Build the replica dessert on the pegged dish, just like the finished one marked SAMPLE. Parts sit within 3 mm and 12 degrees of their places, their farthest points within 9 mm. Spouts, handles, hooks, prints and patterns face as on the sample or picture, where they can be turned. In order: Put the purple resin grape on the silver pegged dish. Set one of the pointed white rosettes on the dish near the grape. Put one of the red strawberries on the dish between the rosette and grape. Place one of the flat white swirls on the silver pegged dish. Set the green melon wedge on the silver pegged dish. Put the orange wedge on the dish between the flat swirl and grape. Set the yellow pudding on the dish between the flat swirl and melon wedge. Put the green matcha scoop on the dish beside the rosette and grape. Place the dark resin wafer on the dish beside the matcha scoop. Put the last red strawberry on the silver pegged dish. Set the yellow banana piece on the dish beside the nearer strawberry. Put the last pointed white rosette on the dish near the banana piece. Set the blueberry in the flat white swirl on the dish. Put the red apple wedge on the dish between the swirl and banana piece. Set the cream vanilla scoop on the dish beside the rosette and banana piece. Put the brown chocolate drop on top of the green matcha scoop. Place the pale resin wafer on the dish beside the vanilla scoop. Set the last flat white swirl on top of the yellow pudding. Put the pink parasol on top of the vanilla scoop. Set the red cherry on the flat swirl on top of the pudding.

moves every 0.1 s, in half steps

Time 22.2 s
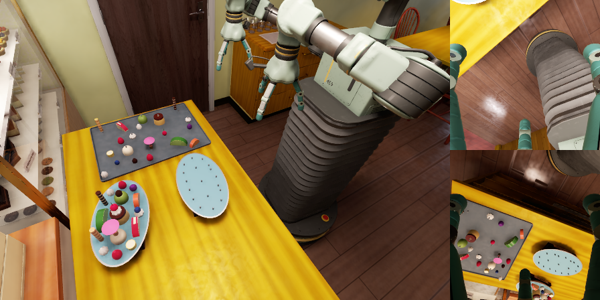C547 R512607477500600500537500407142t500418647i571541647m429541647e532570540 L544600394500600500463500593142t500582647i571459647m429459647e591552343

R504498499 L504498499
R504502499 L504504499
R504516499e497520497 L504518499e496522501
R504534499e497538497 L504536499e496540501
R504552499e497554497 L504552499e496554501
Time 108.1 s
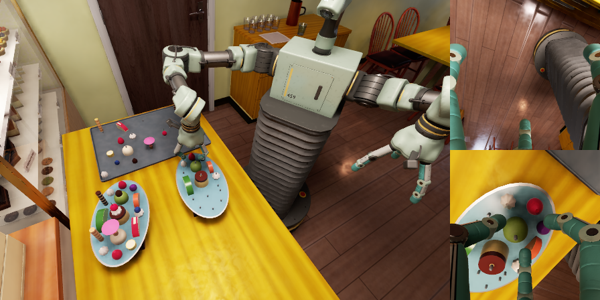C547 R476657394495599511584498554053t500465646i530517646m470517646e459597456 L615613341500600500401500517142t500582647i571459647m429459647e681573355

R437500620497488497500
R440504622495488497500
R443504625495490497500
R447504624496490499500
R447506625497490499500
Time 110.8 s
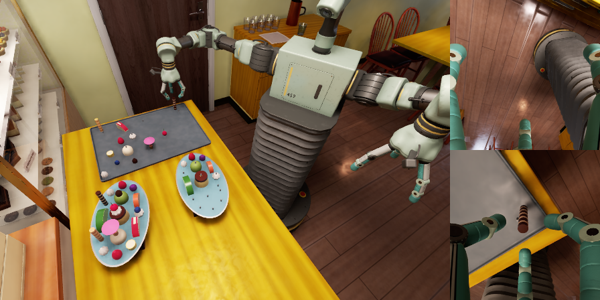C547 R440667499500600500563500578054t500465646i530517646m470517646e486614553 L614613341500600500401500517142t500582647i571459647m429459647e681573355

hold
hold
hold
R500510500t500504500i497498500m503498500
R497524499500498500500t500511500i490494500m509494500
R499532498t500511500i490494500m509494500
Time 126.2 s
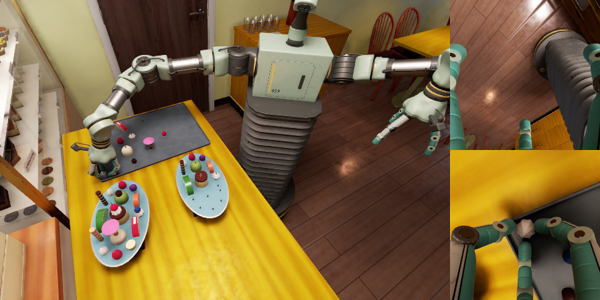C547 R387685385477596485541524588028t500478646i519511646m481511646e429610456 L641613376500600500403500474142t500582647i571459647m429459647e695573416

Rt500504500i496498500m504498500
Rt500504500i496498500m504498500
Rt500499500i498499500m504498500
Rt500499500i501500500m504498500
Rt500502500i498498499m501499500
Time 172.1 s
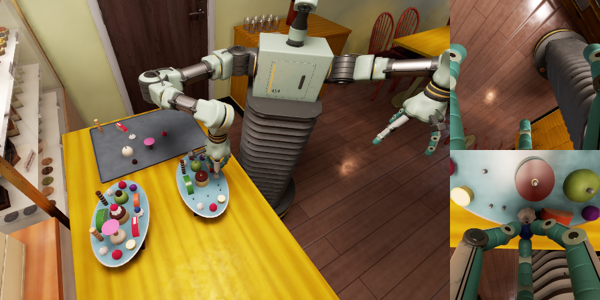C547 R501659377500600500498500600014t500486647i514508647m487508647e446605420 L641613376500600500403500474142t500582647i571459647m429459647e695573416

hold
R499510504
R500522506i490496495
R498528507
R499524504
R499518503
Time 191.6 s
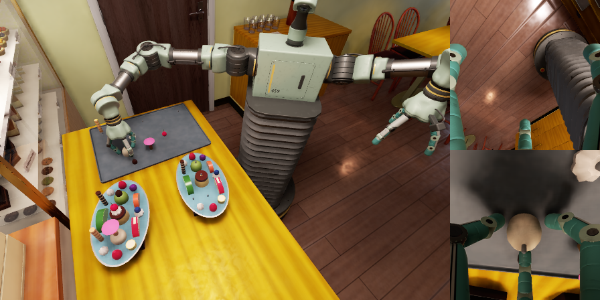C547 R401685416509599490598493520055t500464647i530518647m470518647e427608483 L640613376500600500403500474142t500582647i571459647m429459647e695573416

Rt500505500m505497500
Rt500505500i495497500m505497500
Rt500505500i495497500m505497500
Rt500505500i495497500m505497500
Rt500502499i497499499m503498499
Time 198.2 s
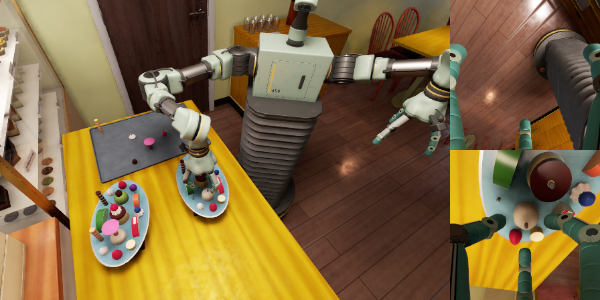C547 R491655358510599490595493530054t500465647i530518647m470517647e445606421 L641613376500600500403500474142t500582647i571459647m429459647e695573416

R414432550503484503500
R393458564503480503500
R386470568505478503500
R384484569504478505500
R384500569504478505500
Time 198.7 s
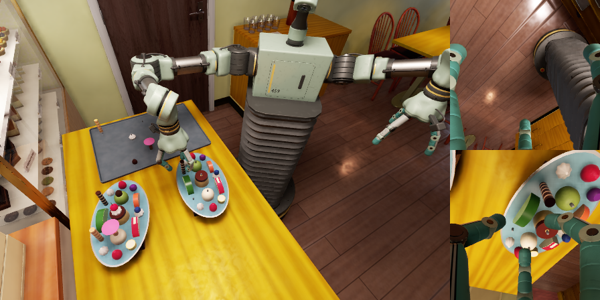C547 R467648371508599494590495544054t500465647i531518647m470517647e436599437 L640613376500600500403500474142t500582647i571459647m429459647e695573416

R384514569504478505500
R386522568504480505500
R386524568504480507500
R386528568503480508500
R390536567502478506500
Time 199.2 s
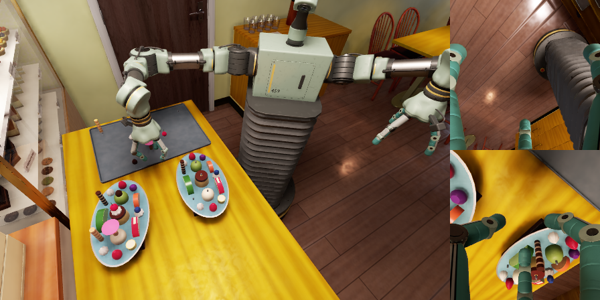C547 R444652384506600497583497556054t500465647i531518647m470517647e429601455 L640613376500600500403500474142t500582647i571459647m429459647e695573416

R393548566502480506500
R398558562502480506500
R402566560502482506500
R405572557502482506500
R413576555502484506500
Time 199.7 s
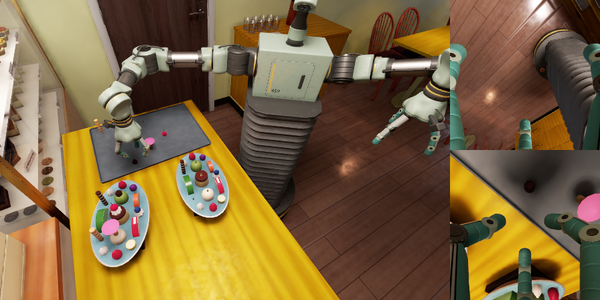C547 R418668399502600500572499569054t500465647i531518647m470517647e427605468 L640613376500600500403500474142t500582647i571459647m429459647e695573416

R436576541501488504500
R464568525
R487546511501496502500
hold
hold
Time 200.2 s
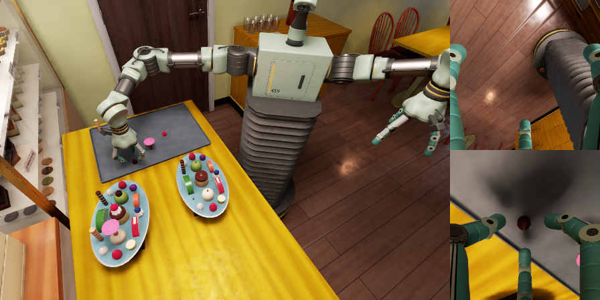C547 R411679403501600501569499572054t500465647i531518647m470517647e427608471 L640613375500600500403500474142t500582647i571459647m429459647e695573416

hold
hold
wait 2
R504496501
hold
hold
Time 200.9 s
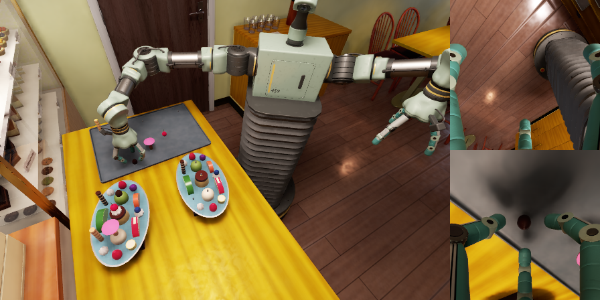C547 R412679403500600501569499572054t500465647i531518647m470517647e427608471 L640613376500600500403500474142t500582647i571459647m429459647e695573416

hold
R502510499498500501500t500504500i496498500m504498500
R502522499t500511500i490494500m505497500
R502532499i494496500
R503528501t500505500i495497500m505497500
R503520501t500502500i497498500m505497500
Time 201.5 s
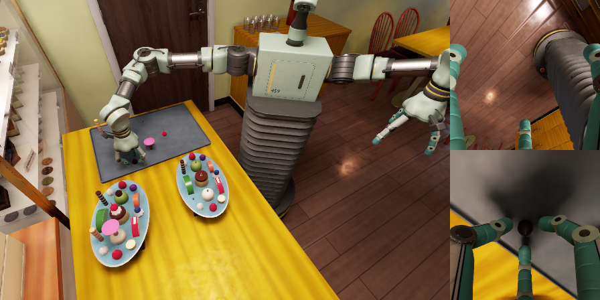C547 R412684403500600500569500572039t500475647i524514647m475514647e427609470 L640613376500600500403500474142t500582647i571459647m429459647e695573416

R503512501t500502500i496498499m503498499
Rt500506498i492495497m507496497
Rt500501500i499500500m502499500
hold
Rt500497501
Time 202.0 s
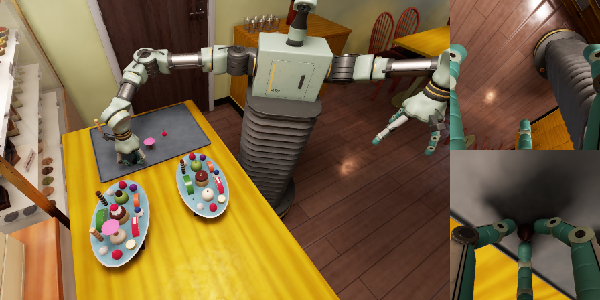C547 R412686403500600500569500572030t500477646i520512646m480512646e427609469 L640613376500600500403500474142t500582647i571459647m429459647e695573416

hold
Rt500504500i497498500m503498500
Ri496497500m504498500
Rt500505500m505498500
Rt500505500i496497500m505498500
Rt500505500i495498500m505497500
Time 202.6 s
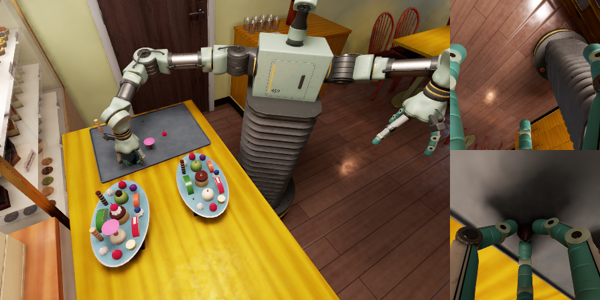C547 R412686402500600500569500572021t500482647i516509647m484510647e427609469 L640613376500600500403500474142t500582647i571459647m429459647e695573416

Rt500505500i495498500m505497500
Rt500501499i498499499m502498499
Rt500504497i494496496m506496496
Rt500507496i490494494m510494494
Ri491495495m509495495
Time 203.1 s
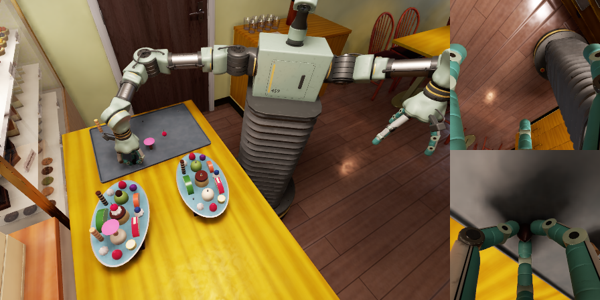C547 R412686403500600500569500572017t500483646i515508646m486508646e427609469 L640613376500600500403500474142t500582647i571459647m429459647e695573416

R503492501
R509474501
R520450497498498501500
R550432492498494501500
R581426483500488500500
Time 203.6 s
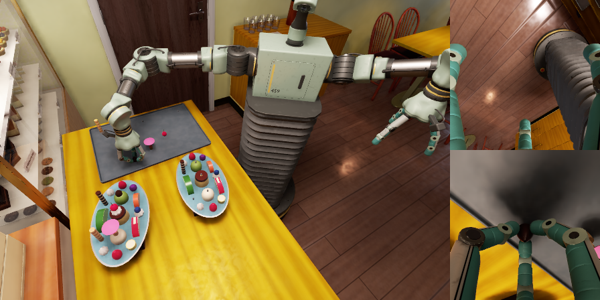C547 R414681402500600499569500573017t500484646i514508646m486508646e427608471 L640613376500600500403500474142t500582647i571459647m429459647e695573416

R604428478500484500500
R614432474500484500500
R616436476500484500500e503482465 Le497500497
R616436476502484499500
R614434476502484499500
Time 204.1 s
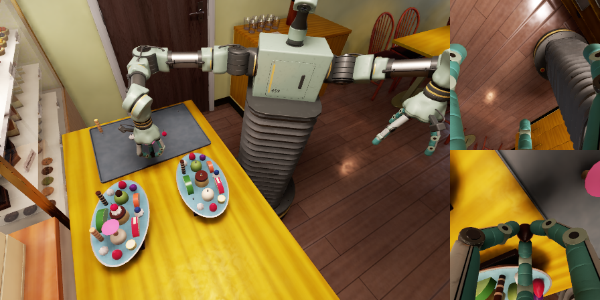C547 R436667397500600499560501580017t500484646i514508646m486508646e427605466 L640613376500600500403500474142t500582647i571459647m429459647e695573416

R614436476500484500500
R615436478500482500500
R616436476500482500500
R616436476501482497500
R612442477499484498500
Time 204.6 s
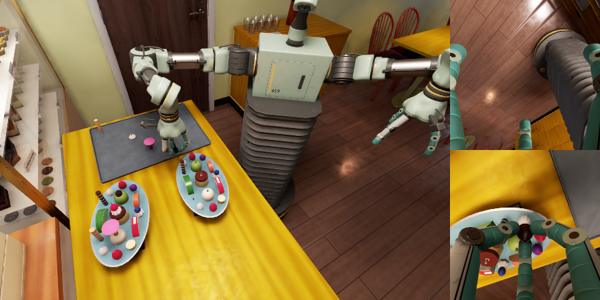C547 R462653391499600499549501587017t500484646i514508646m486508646e430600452 L640613376500600500403500474142t500582647i571459647m429459647e695573416

R600474479499486498500
R583512485500488500500
R554546490
R524558496
R504544501
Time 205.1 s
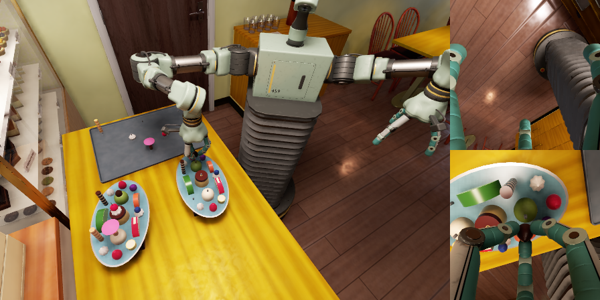C547 R481654387499600500541501591017t500484646i514508646m486508646e434600440 L641613375500600500403500474142t500582647i571459647m429459647e695573416

hold
hold
Ri491496496m507494496
hold
hold
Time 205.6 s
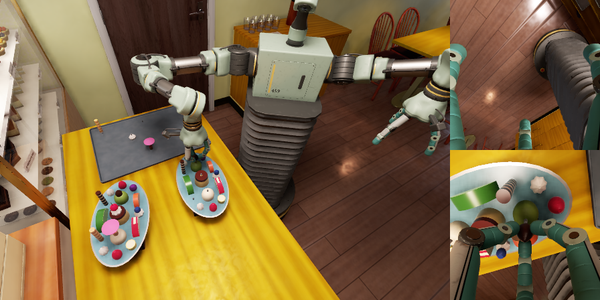C547 R480657387500600499541501591017t500484646i514508646m486508646e434601440 L641613376500600500403500474142t500582647i571459647m429459647e695573416

hold
hold
R499498503
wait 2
R499510504
R500520506e500504500
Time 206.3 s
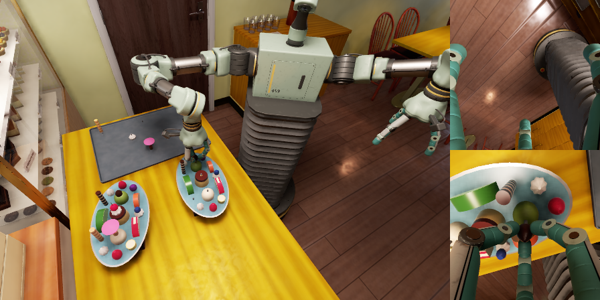C547 R480658387500600500541500591017t500484646i514508646m486508646e434601441 L641613376500600500403500474142t500582647i571459647m429459647e695573416

R500526506
R501522504
R501518502
R501516502
R501518502
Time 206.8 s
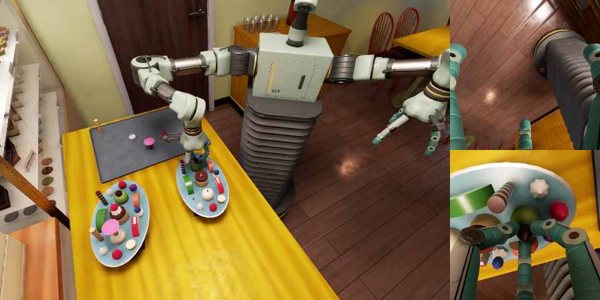C547 R480663387500600499541501591017t500484646i514508646m486508646e434603441 L641613376500600500403500474142t500582647i571459647m429459647e695573416

R501518502
R501514502
hold
Ri492495496m508496496
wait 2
R499502504t500503499i496498499m504498499
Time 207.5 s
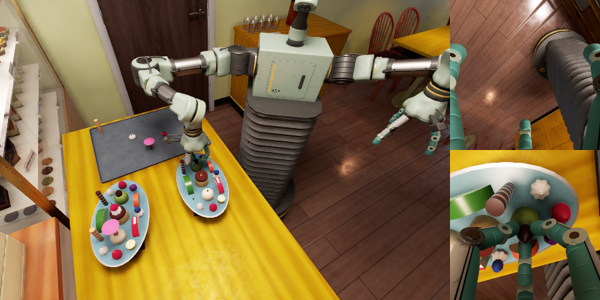C547 R480664387500600499541501591016t500484646i514508646m486508645e434604441 L641613376500600500403500474142t500582647i571459647m429459647e695573416

R499498503t500499500i499500500m500499500
R499496503t500498500i501501500m499500500
R499492503t500497500i502501500m498501500
R501472502t500497500i503502500m497502500
R499446503t500497500i503502500m497502500
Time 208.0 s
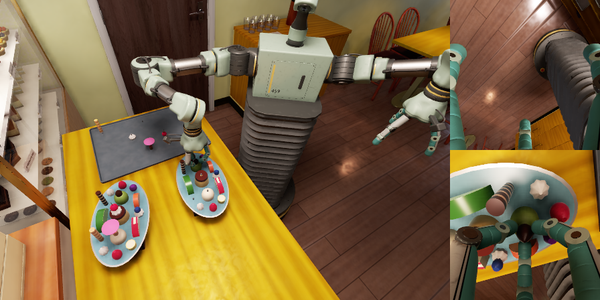C547 R480664387500600500541500591021t500481646i516509646m484509646e434603441 L641613375500600500403500474142t500582647i571459647m429459647e695573416

R488416508498502501500i503502500
R472404518498506501500t500498500m498501500
R440428535498514501500i502501500m498501500
R411468549498520501500t500498500
R390502560498524501500
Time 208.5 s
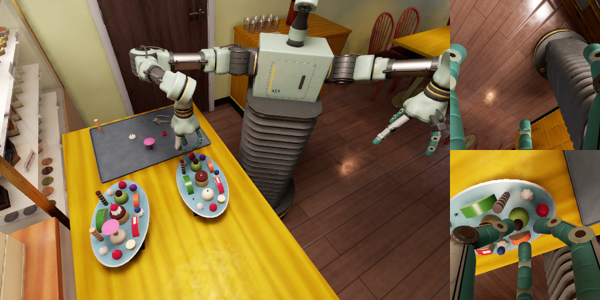C547 R471648392499600498547502588029t500478646i519511646m480511646e431598450 L641613376500600500403500474142t500582647i571459647m429459647e695573416

R382512563496526501500
R382514563497526503500
R384514562497526503500
R386514562499526504500
R386514562499528504500
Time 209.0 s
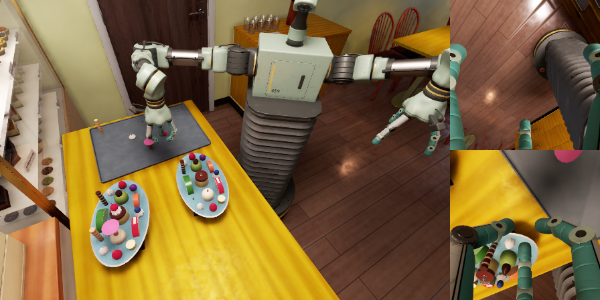C547 R445651405498600496563504577030t500477646i520511646m480511646e427604474 L640613376500600500403500474142t500582647i571459647m429459647e695573416

R386514562497528505500
R384514562497526503500
R384512562497526503500
R386512562499526503500e509516552
R386512562497526505500e510520541
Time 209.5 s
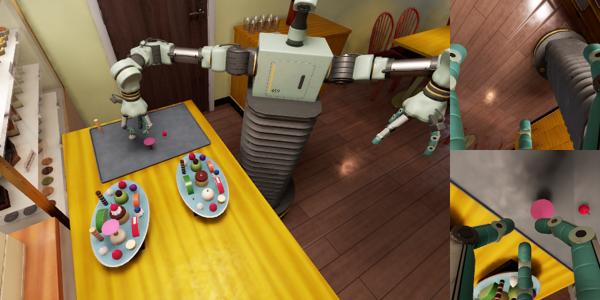C547 R419655419495600495578507562030t500477646i520511646m480511646e428608491 L640613376500600500403500474142t500582647i571459647m429459647e695573416

R386514562497526505500
R386512562497526505500
R386514562499526504500
R386512562499526504500
R386512562499526504500
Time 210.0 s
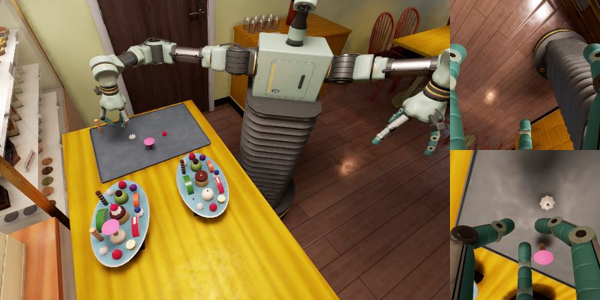C547 R393659432492600495588509546030t500477646i520511646m480511646e429610497 L640613376500600500403500474142t500582647i571459647m429459647e695573416

R386512562499526504500
R387512559498526507500
R387512559498526507500e492498465
R391514558500526506500e492498450
R409520550499522504500
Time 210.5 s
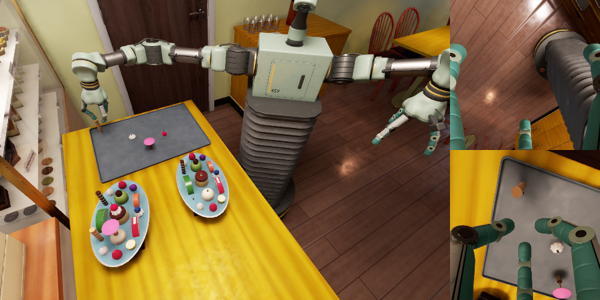C547 R367662445489599496596512527030t500477646i520511646m480511646e428609492 L640613376500600500403500474142t500582647i571459647m429459647e695573416

R432526538499516504500
R463520521
R484508510501504502500
hold
hold
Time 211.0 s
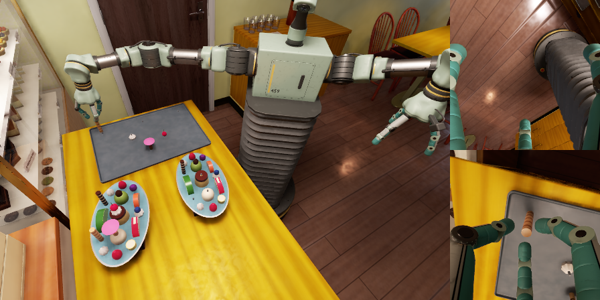C547 R357667450487599497597513520030t500477646i520511646m480511646e427608485 L640613376500600500403500474142t500582647i571459647m429459647e695573416

hold
hold
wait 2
R504494501
hold
hold
